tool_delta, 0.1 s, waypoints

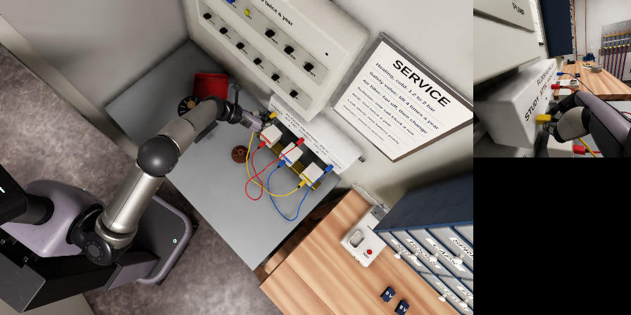R 115 940 405, 71 53 47, 55 0 -83, 0, tips 9 34 102, 13 52 105, 5 38 53, -9 36 47. Base. Camera 1154, 1 96 27, 100 -1 0

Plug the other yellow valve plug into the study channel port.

R502496505500500500500t510536476i508459472m500500500r500500500 B500500500
